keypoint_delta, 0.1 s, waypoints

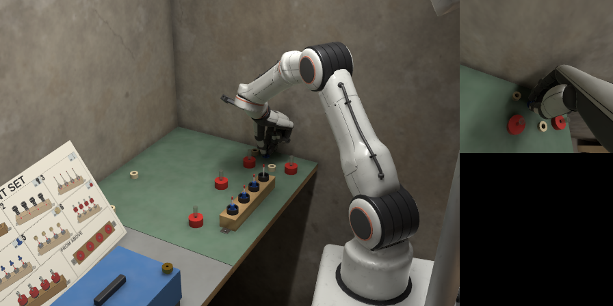R 117 914 1635, -5 99 9, 67 -3 74, 0, tips 22 56 177, 34 79 178, 9 73 178, -14 58 87, -31 57 79. Base. Camera 959, 0 49 87, 100 1 0

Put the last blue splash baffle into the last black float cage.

R499462488499500500499500500t500504499i499496499m500498499r500500499l500500499 B501500500
